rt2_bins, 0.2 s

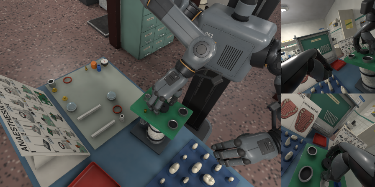R 502 -29 228, -1 0 -100, 93 -37 -1, 48, tips 17 14 124, 26 78 125, 6 79 125, -13 40 65. L 529 177 236, 23 -53 -82, -84 32 -44, 0, tips 16 -38 123, 24 -49 124, 6 -50 124, -13 -51 121. Base. Camera 849 101 723, -53 -35 -77, -63 78 7

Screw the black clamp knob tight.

0 127 128 128 129 129 208 129 128 128 128 128 128 128 128 128 128 128 128 128 128 128 128 128 128 128 255 128 128 128 128 128 128 128 128 128 128 128 128 128 128 128
